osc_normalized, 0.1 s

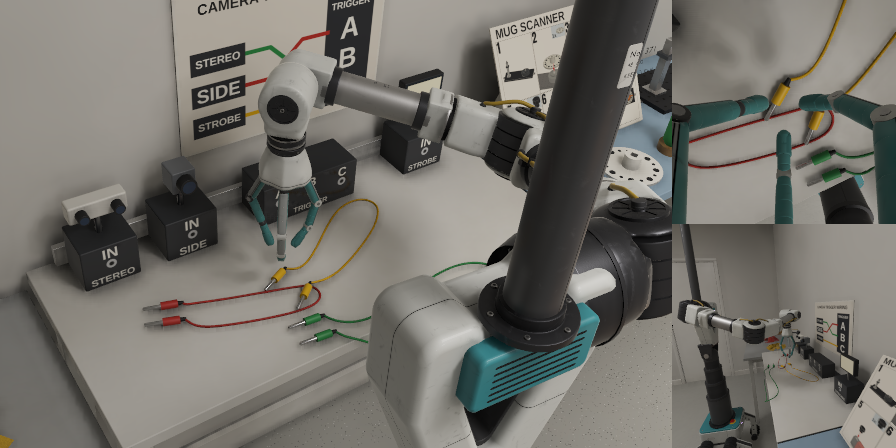R 565 -55 79, 0 0 -100, -86 -52 0, 34, tips 0 -23 200, 20 11 200, -20 11 200. Camera -354 414 995, 65 -41 -64, -48 -88 7

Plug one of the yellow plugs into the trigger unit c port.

[0.000, 0.003, -0.025, 0.001, 0.001, 0.007, 0.61, 0.000, 0.000, 0.000, 0.000, 0.000, 0.000, 0.000, 0.000, 0.000]
